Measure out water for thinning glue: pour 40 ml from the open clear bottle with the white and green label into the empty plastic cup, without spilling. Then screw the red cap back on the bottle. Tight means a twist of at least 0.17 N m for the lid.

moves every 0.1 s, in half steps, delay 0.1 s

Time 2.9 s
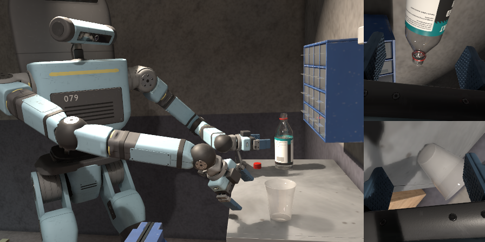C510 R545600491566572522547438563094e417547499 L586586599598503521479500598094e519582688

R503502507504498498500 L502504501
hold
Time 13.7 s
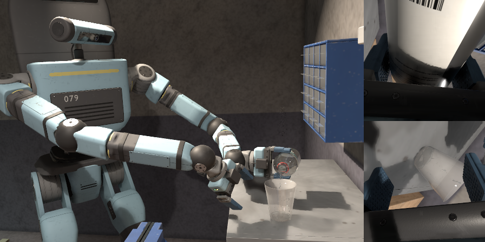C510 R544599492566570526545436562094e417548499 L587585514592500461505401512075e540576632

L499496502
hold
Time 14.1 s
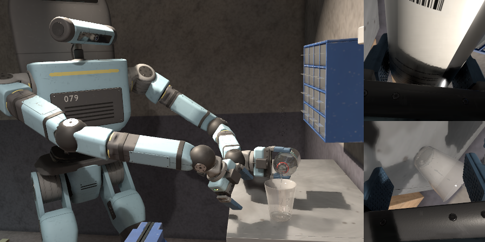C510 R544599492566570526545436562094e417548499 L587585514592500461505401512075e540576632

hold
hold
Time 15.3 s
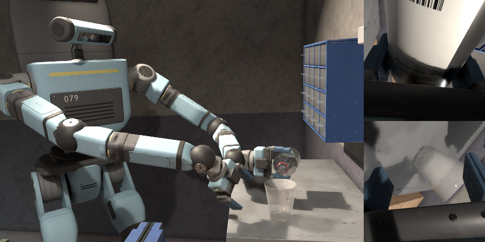C510 R544599492566570526545436562094e417548499 L587585514592501461505401511075e540576632

hold
hold
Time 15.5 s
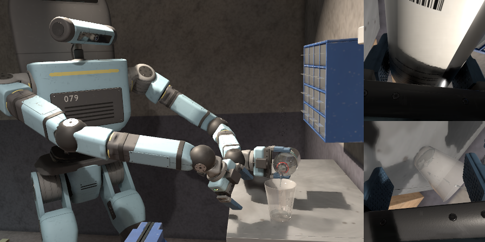C510 R544599492566570526545436562094e417548499 L587584514592501461505401511075e540576632

hold
hold
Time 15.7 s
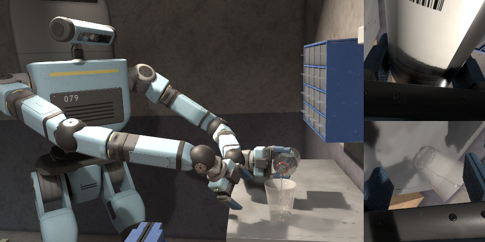C510 R544599492566570526545436562094e417548499 L587584514592501461505401511075e540576632

hold
hold
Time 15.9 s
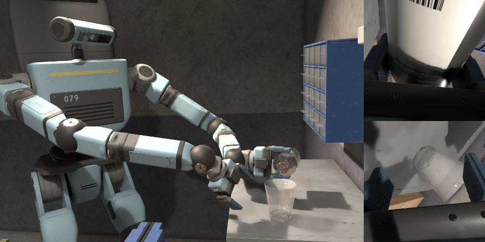C510 R544599492566570526545436562094e417548499 L587585514592501461505401511075e540576632

hold
hold
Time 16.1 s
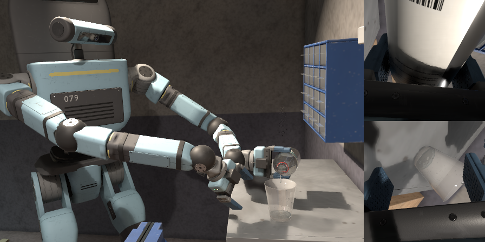C510 R544599492566570526545436562094e417548499 L587585514592501461505401511075e540576632

L500496500502500497500
hold
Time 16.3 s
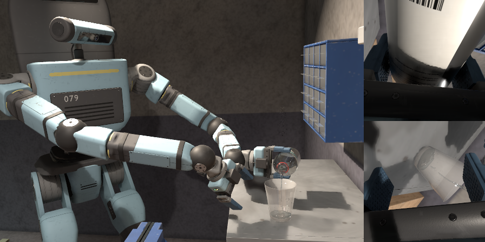C510 R544599492566570526545436562094e417548499 L587584514592500461505401511075e540576632

hold
hold
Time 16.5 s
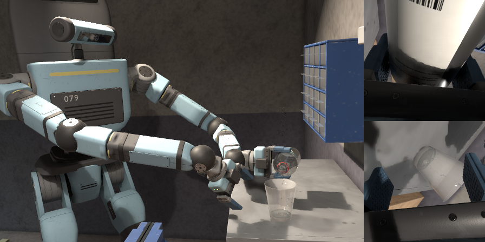C510 R544599492566570526545436562094e417548499 L587584514592500461504401511075e540575632

hold
hold
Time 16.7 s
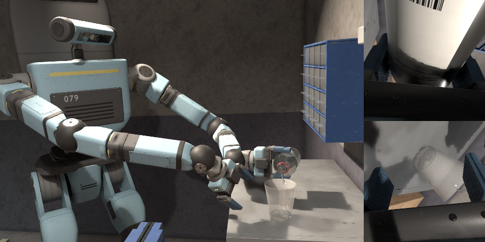C510 R544599492566570526545436562094e417548499 L587584514592500461504401511075e540575632

hold
hold
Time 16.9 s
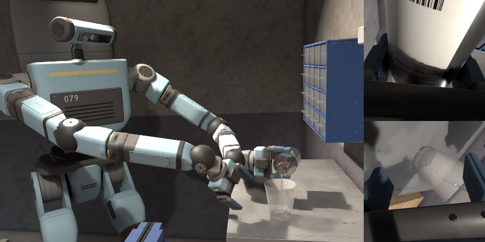C510 R544599492566570526545436562094e417548499 L587584514592500461504401511075e540575632

hold
hold
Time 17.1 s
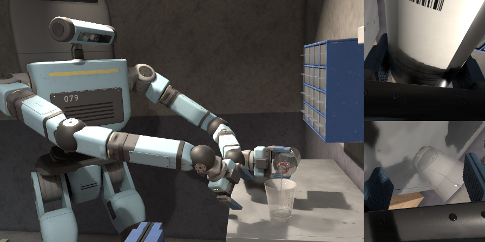C510 R544599492566570526545436562094e417548499 L587584514592500461504401511075e540575632

hold
hold
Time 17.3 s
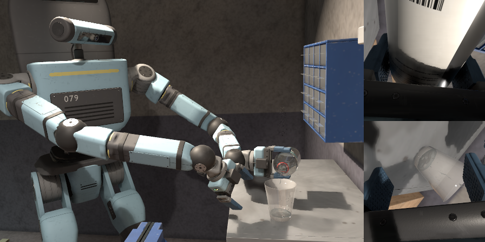C510 R544599492566570526545436562094e417548499 L587584514592500461504401511075e540575632

hold
hold
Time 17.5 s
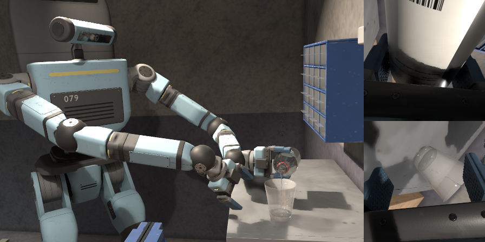C510 R544599492566570526545436562094e417548499 L587584514592500461504401511075e540575632

L499498502500500500500
L497504501493500503500
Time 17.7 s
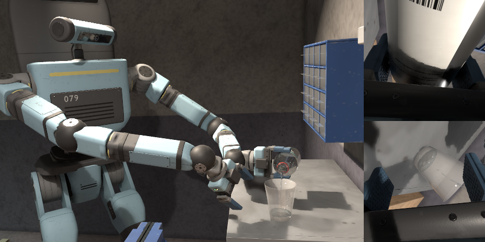C510 R544599492566570526545436562094e417548499 L587584514592500461504401511075e540575632

L498512499487500506500
L498518499484500506500
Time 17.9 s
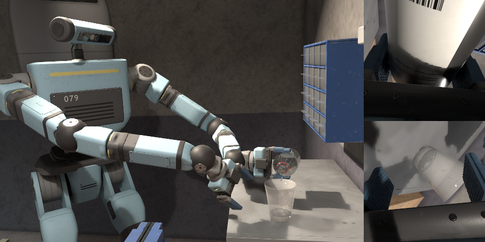C510 R544599492566570526545436562094e417548499 L587585514592500461506401515075e540576632

L498520499483500508500
L498512499490500505500
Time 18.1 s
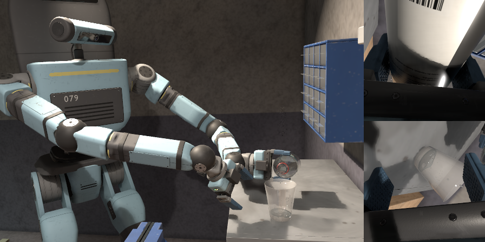C510 R544599492566570526545436562094e417548499 L587588514592500461509403522075e539578632

hold
L500496500501500498500
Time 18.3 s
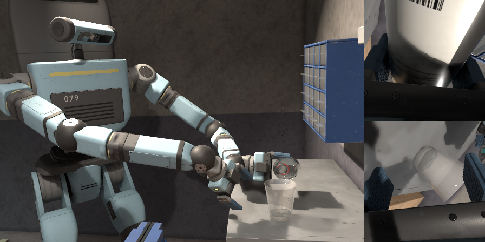C510 R545599492566570526545436562094e417548499 L587589514592500461511404525075e538579632

hold
hold
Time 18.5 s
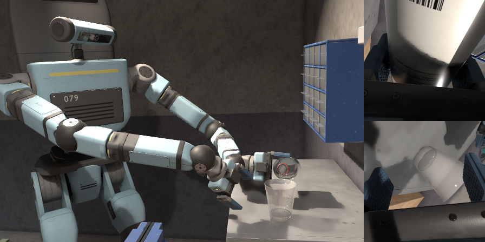C510 R544599492566570526545436562094e417548499 L587589514592500461511404525075e538579632

L497496501
hold
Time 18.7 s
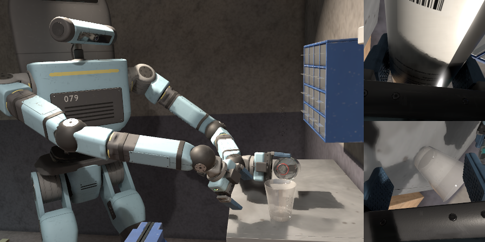C510 R544599492566570526545436562094e417548499 L587589514592500461511404525075e538579632

hold
hold
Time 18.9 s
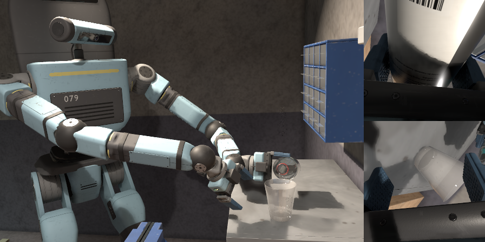C510 R544599492566570526545436562094e417548499 L587589514592500461511404525075e538579632

hold
hold
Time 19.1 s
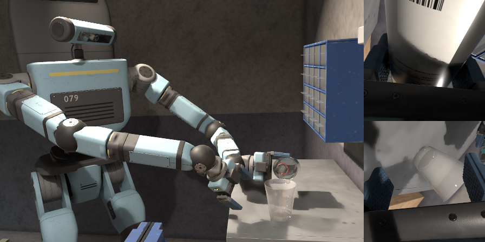C510 R544599492566570526545436562094e417548499 L587589514592500461511404525075e538579632

hold
hold
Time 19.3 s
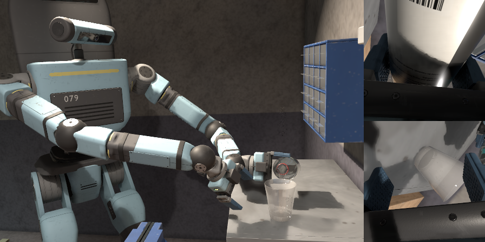C510 R544599492566570526545436562094e417548499 L587589514592500461511404525075e538579632

hold
hold
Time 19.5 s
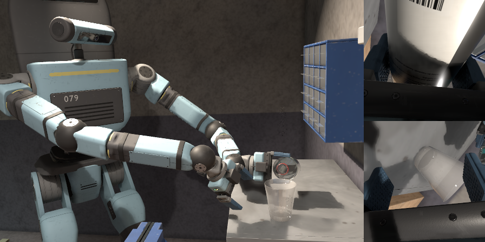C510 R544599492566570526545436562094e417548499 L587589514592500461511404525075e538579632

hold
hold
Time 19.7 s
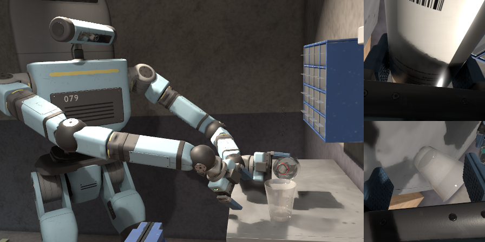C510 R544599492566570526545436562094e417548499 L587589514592500461511404525075e538579632

hold
R496496502499500497500 L500496500497500501500
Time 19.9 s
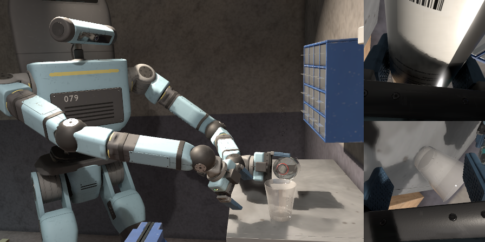C510 R544599492566570526545436562094e417548499 L587589514592500461511404525075e538579632

R495490504 L500494500491500503500
R490484508498498496500 L498492499484500506500
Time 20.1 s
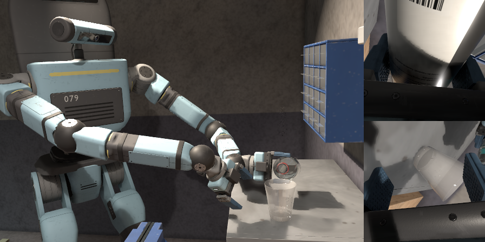C510 R544599493567570525544435562094e416548498 L587589514592500461512405528075e538579632

R488476511495494492500 L497492501477500509500
R486470515495494490500 L492488505471502512500e496506507
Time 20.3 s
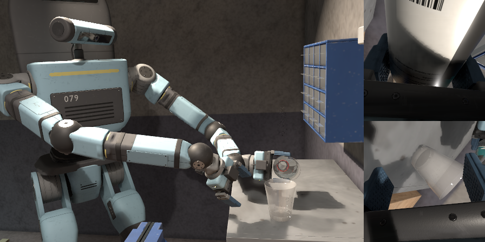C510 R543596493568569525542435564094e414548496 L587588514592500461515408535075e537580631

R485466516493494488500 L487482508467502514500e496506514
R484464518494494487500 L482476517467502514500e496508521
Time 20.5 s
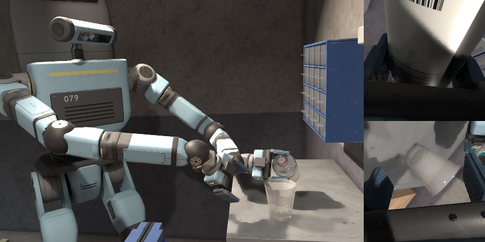C510 R542593495570567525538435566094e411548492 L586587514592500460521414546075e536581632

R482462520494492487500 L475474524467504514500e495508530
R481460521493492486500 L471472526465504513500e494508534
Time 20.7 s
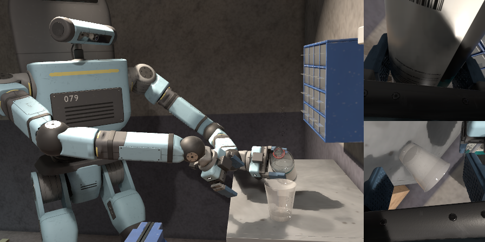C510 R540589497573564526533435568094e408548488 L584585517591501459526422557075e536582634

R481458521493494486500 L470470528467504514500e494508534
R482460520492494487500 L469470530467504514500e493508536
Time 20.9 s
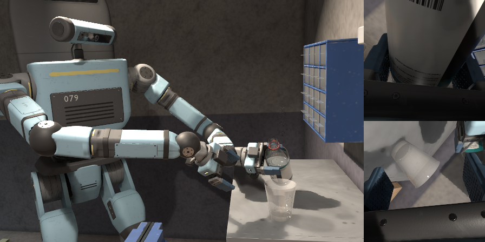C510 R538585499576560526527435571094e404547484 L580582519591500458531433567075e535583638

R482458520492494487500 L468470527466506516500e491508535
R481458521491494485500 L467478517467508517500e490510527
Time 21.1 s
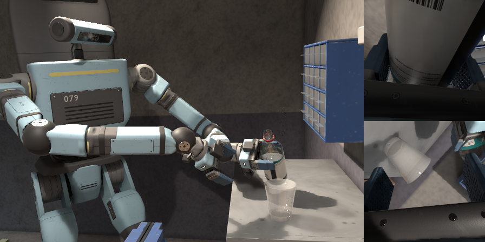C510 R536580501578557525523437574094e401545481 L577579523590500456537444575075e534584642

R481456521491492485500 L465486506469512515500e489512521
R480454523489492483500 L462494492471516515500e487514513
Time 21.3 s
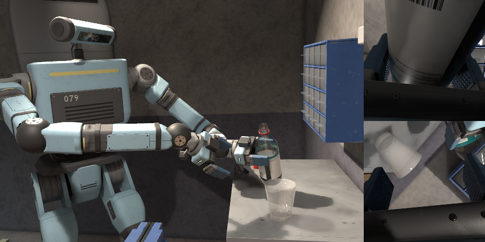C510 R534576504581554525517438577094e398543478 L573577524588501453543457579075e533585645

R479450525488494482500 L461504479473518516500e485516505
R478448526488494482500 L461508472475520517500e484516499
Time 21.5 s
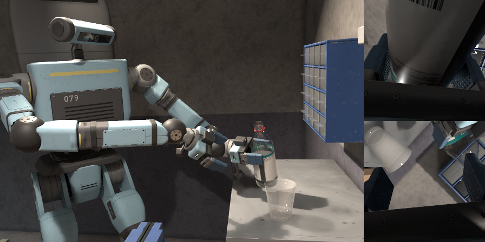C510 R532570506583549525511441580094e396542476 L569577523585500447551469581075e531586647

R477448524489494483500 L459512471476522518500e484516499
R479454525488496485500 L461512472479522517500e484516499
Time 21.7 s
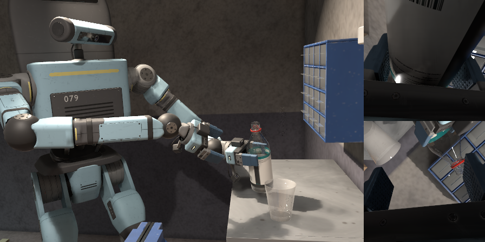C510 R529564509586545525506444583094e393539473 L565578519580500440559481579075e529588647

R481458521490496486500 L466514475483518515500e484514499
R487468516493496488500 L476518482488514511500e487512498
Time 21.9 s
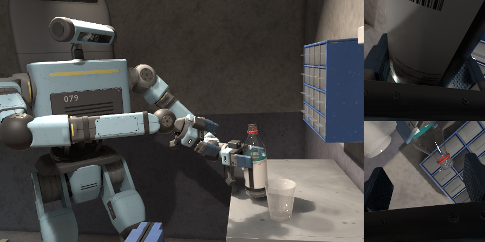C510 R527560512588541524501448585094e391538472 L561580516575501434566492575075e527590647

R492482509495498492500 L483520489491508506500e488510500
R497492505 L493520496496504502500e490508501
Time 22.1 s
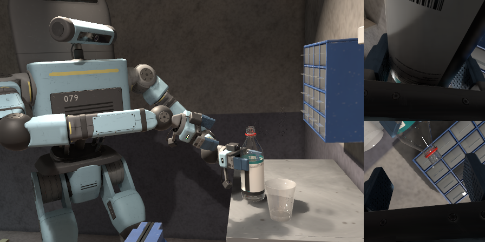C510 R526557513589539524499449586094e390538471 L559582515572501431569497572075e526592646

L498518499499502502500e492506502
L499512502e496504502
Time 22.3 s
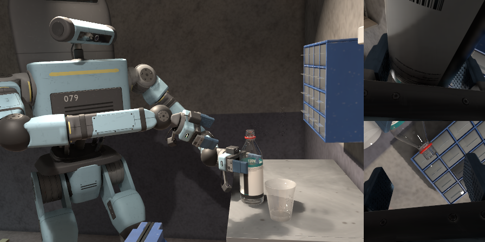C510 R526556513589538524498450586094e389539471 L558585514571500430570499571075e524593646

L499506502e497502501
R497500501
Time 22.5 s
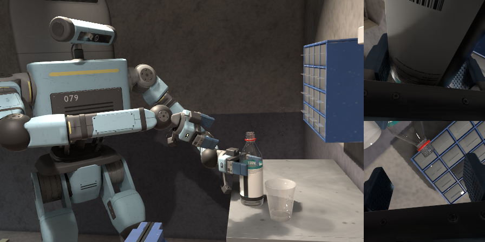C510 R526556513589538524498450586094e389539471 L558586514571500430570499571075e524593647

hold
hold
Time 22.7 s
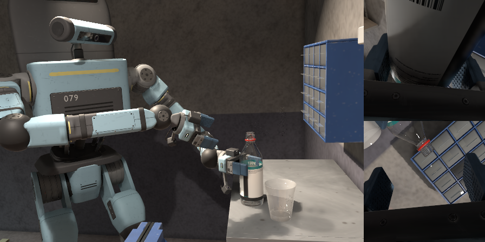C510 R525556513589538524498450586094e389538471 L558586514571500430570500571075e524593647

hold
L500502500498500499519
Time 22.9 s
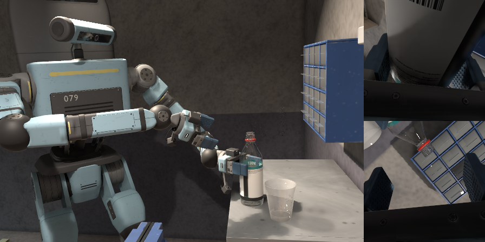C510 R525556513589538524498450586094e389539471 L558586514571500430570500571075e524593647

hold
hold
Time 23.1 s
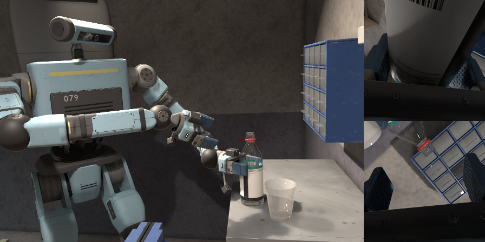C510 R525556513589538524498450586094e389539471 L558586514571500430570500571075e523594647

hold
hold
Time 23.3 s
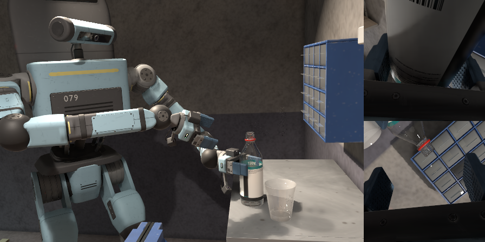C510 R525556513589538524498450586094e389539471 L558586514571500430570500571075e523594647

L500502500500500500500
hold
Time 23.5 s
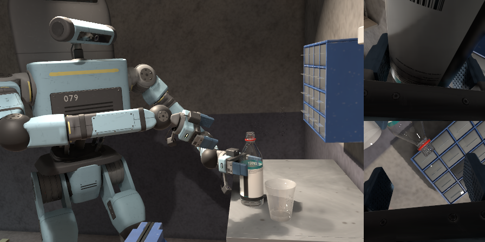C510 R525556513589538524498450586094e389539471 L558586514571500430570500571088e523594647

hold
L495498504
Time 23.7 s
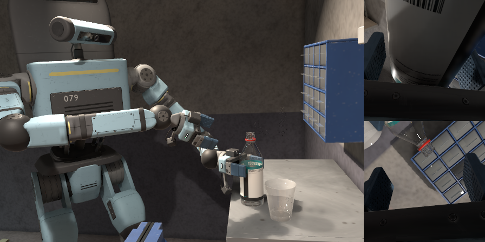C510 R525556513589538524498450586094e389539471 L558586514571500430570500571094e523594647

L487498513
L474498526e500500526
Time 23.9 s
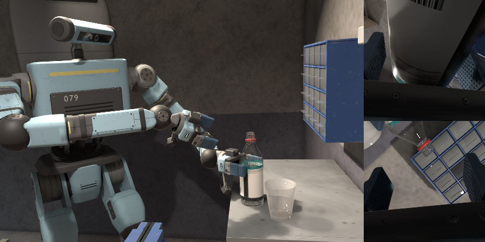C510 R525556513589538524498450586094e389539471 L557586515571500430570500571094e523594647

L457496544e497498541
R500500500498500499500 L453496558501498506500e494498553
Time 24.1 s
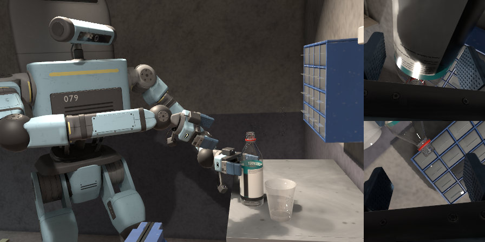C510 R525556513589538524498450586094e389539471 L553586518571500430570500571094e523594650

R502500501497500498500 L460498569504496512500e495492559
R502504501496500495500 L482506579506490523500e502482563
